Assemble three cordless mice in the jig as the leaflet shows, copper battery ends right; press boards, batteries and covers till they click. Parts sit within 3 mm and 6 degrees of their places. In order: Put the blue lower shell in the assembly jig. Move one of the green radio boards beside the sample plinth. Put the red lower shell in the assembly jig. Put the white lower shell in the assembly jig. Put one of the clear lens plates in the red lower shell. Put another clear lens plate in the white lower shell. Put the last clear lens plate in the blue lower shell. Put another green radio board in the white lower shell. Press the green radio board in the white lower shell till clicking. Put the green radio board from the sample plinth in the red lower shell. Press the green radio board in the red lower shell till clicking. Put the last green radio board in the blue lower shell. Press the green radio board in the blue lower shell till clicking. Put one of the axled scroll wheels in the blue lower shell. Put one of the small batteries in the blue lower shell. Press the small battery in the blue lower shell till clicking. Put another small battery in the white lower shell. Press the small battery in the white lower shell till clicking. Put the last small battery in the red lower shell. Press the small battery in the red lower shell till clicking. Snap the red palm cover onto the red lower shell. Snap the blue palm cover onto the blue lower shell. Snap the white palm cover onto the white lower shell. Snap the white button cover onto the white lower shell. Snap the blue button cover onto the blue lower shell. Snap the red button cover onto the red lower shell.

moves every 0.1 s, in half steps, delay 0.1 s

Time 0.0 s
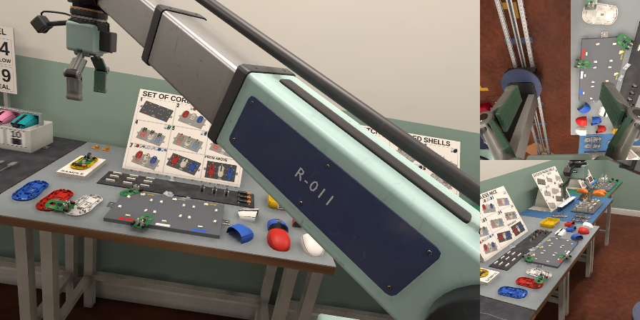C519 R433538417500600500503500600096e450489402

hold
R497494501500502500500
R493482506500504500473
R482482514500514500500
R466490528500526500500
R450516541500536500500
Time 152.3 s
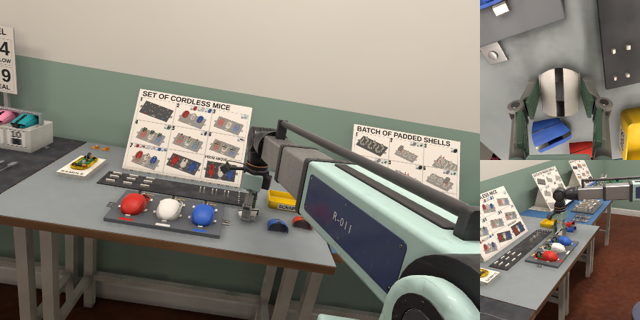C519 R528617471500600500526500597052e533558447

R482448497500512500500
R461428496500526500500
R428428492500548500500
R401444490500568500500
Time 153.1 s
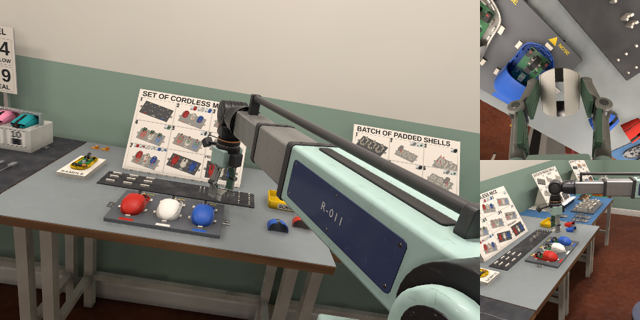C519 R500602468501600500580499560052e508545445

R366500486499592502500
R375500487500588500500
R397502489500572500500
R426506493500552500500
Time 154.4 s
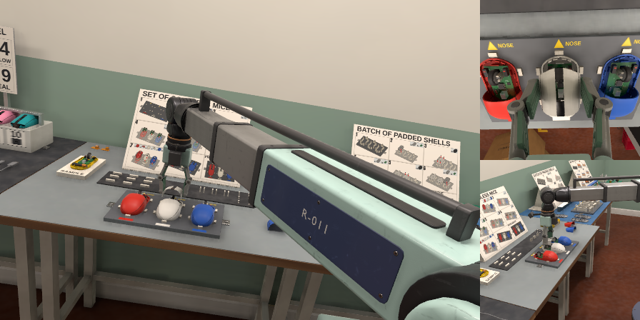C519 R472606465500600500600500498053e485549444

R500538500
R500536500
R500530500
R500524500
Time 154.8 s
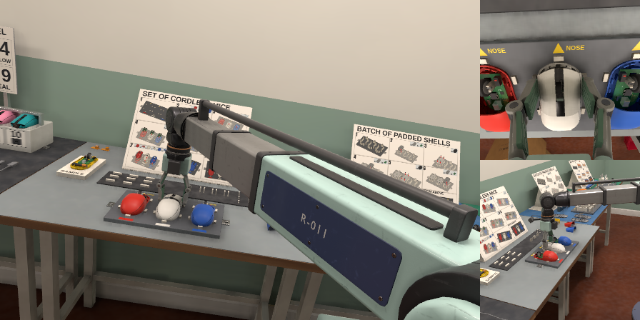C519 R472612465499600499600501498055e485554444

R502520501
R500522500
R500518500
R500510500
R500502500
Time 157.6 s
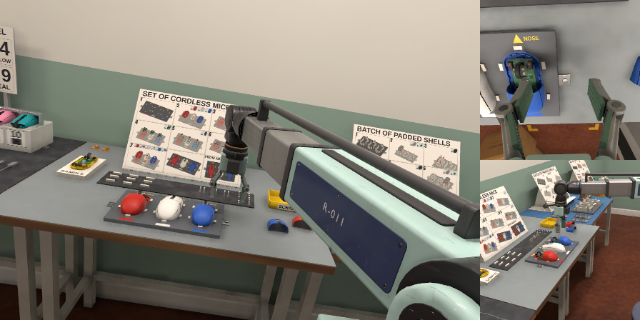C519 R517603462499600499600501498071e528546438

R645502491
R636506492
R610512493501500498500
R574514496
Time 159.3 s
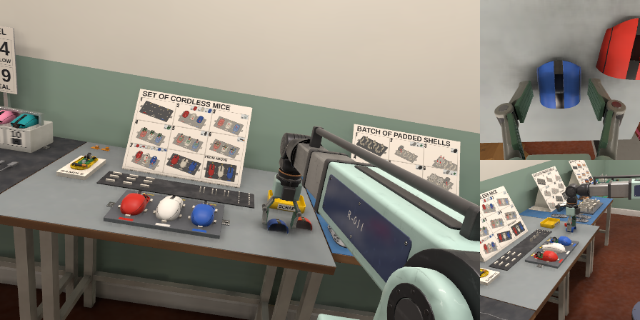C519 R550616460500600500600500498071e552557435

hold
hold
hold
hold
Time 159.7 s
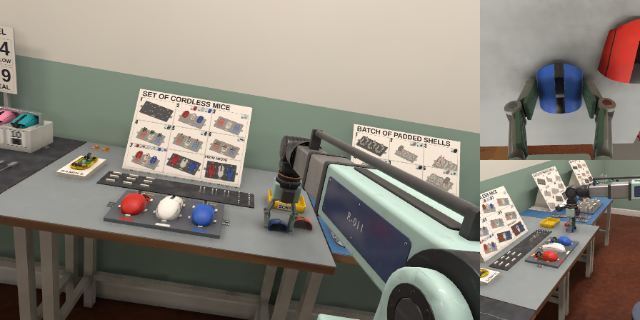C519 R550617460500600500600500498053e552558435

hold
R500498500
R497488501
R496472500
R480446501
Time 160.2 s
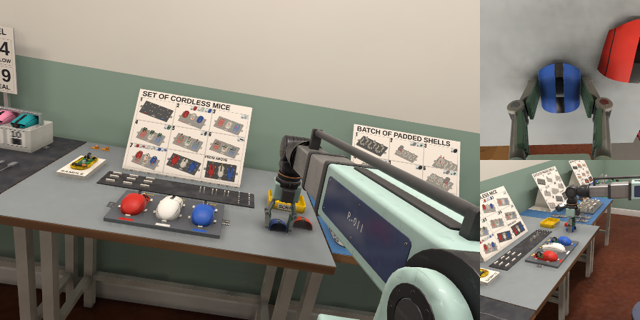C519 R550616460500600500600500498052e552556435

R458426503
R423428505
R393446506
R369472508
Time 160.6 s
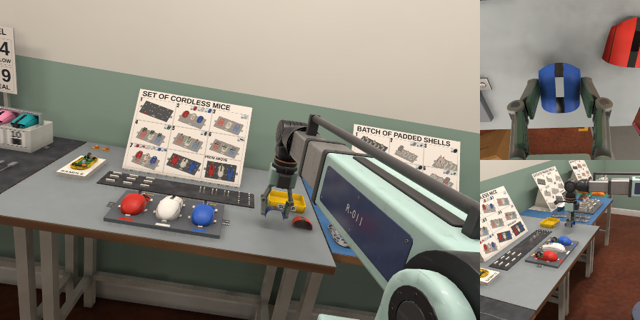C519 R543606460500600500600500498052e546548436

R360488509
R357498510
R358502508501502503500
R367506507
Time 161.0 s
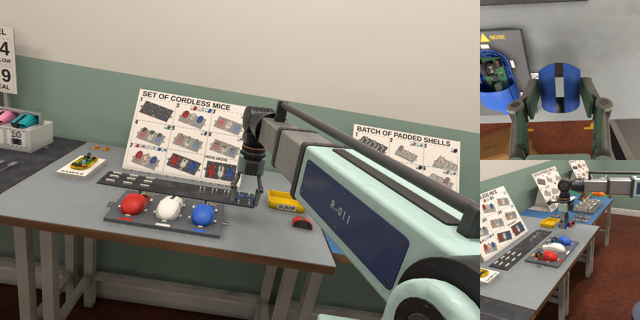C519 R517602462501600500600499498052e521545439

R382510506
R417512505
R450512502
R478508500
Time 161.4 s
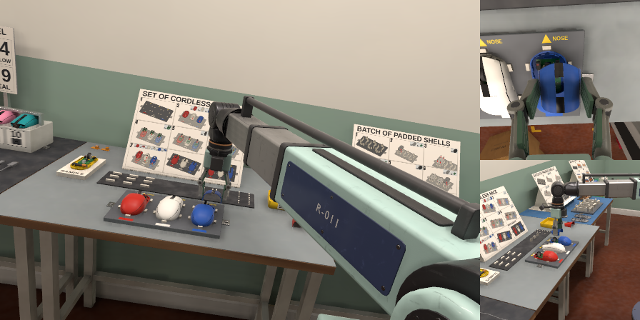C519 R498604463500600500600500497052e507547440

hold
hold
hold
R500512500498500499500
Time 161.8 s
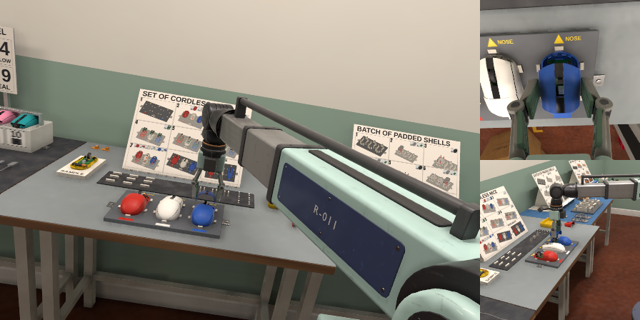C519 R496604463500600500600500497052e506547440

R501526498
R501536498
R501540498
R500536500
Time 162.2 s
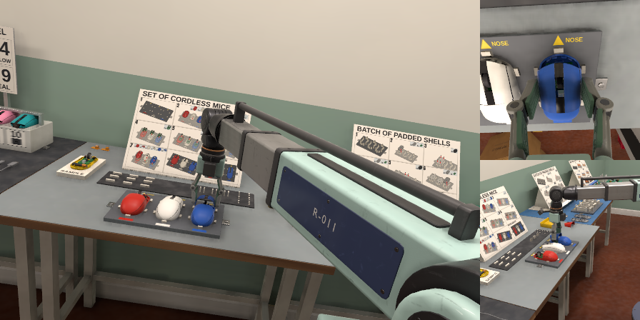C519 R496610463500600499600500497054e506552441

R500530500
R500524500
R500522500
R500522500
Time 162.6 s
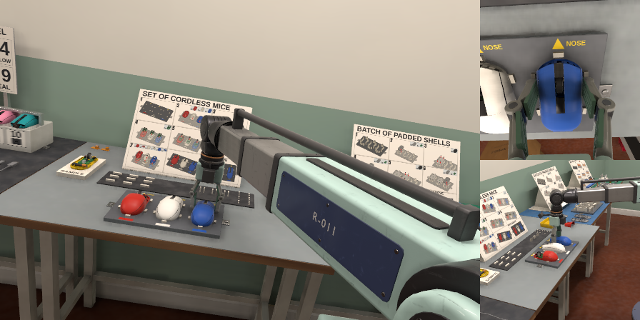C519 R496613463500600500600500497056e506555440

R500518500498500499500
R500510500
R500502500
R500500500
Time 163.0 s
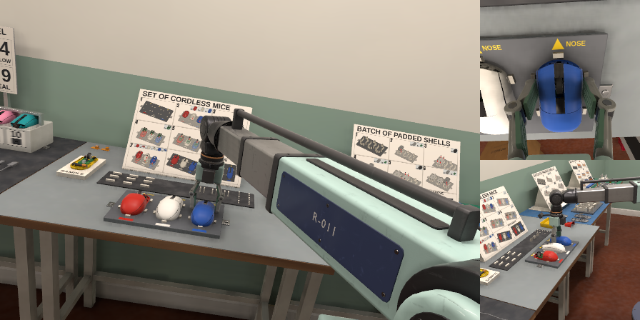C519 R496613463500600499600500497057e506554441

hold
hold
R500500500500500500510
hold
hold
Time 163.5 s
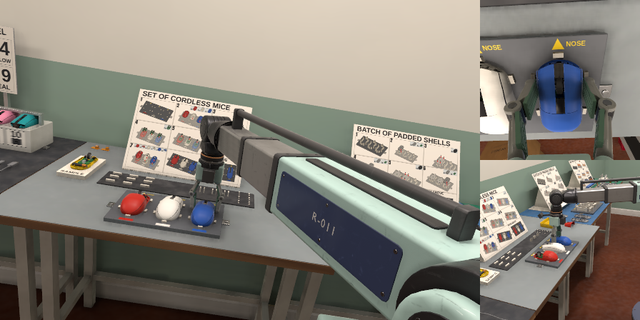C519 R496613463500600499600500497067e506554441

hold
R500498500
R500488500
R500474500
R504456500500500500503
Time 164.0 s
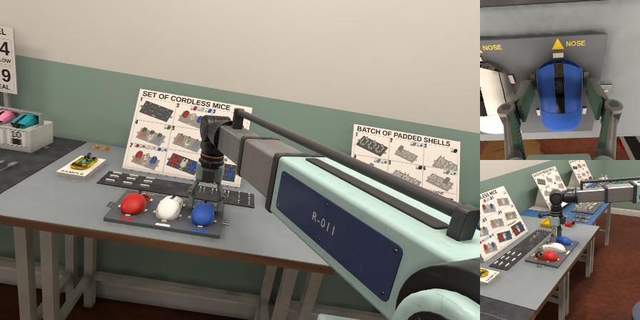C519 R496612463500600499600500497067e506554441

R515446501
R544456504500502500500
R574478509500504500500
R609494512500506500500
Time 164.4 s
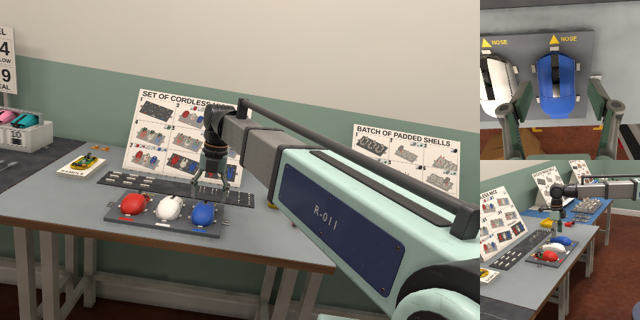C519 R500604463500600500600500496070e511546441

R629500515
R642500515500506500500
R646500517500506500500
R646500515501506498500
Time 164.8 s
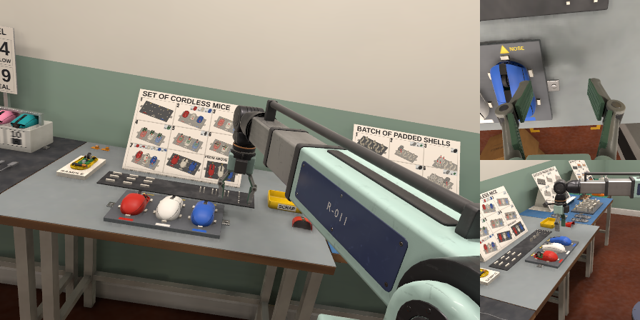C519 R523603466500600499600500493070e532546442

R646500515501506498500
R646500515501506498500
R644500516500506500500
R635504515500506500500
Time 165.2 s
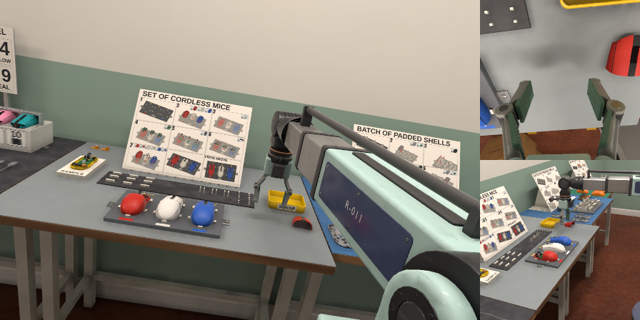C519 R548603469500600500599500489070e554546444

R619510513
R586514509
R554514505501502498500
hold
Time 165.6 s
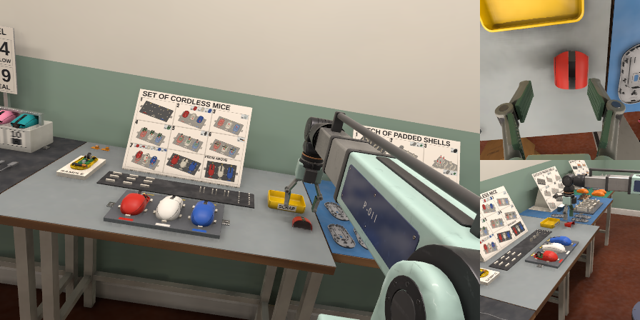C519 R568605471499600500599501487070e568548446

R508504501
hold
hold
R500512500
R500526500
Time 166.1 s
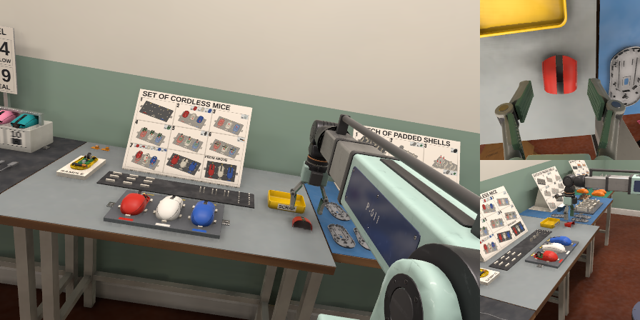C519 R570606471500600500599500487070e569549446

R500542500
R500552500
R500548500
R500538500
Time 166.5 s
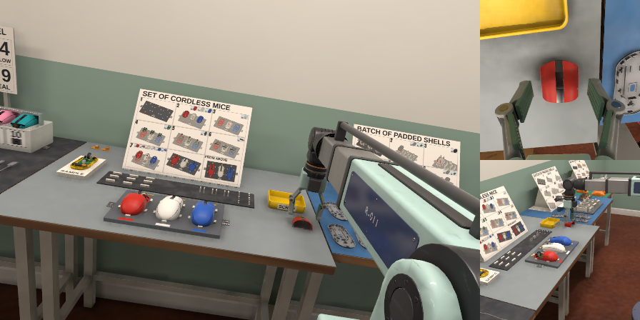C519 R570613471500600500599500487070e569556446

R500522500
R500510500500500500473
hold
hold
